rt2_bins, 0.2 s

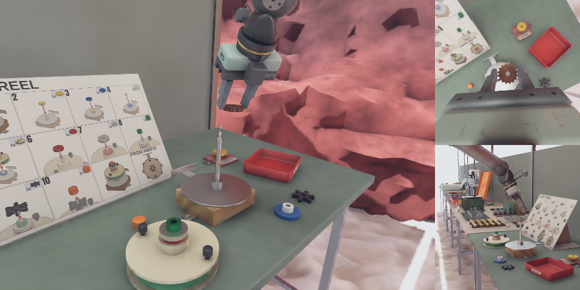R 624 -26 227, 46 -20 -86, -39 -92 0, 45. Camera 243 425 333, 64 -69 -32, -72 -69 6

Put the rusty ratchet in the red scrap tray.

0 131 96 127 128 128 124 174
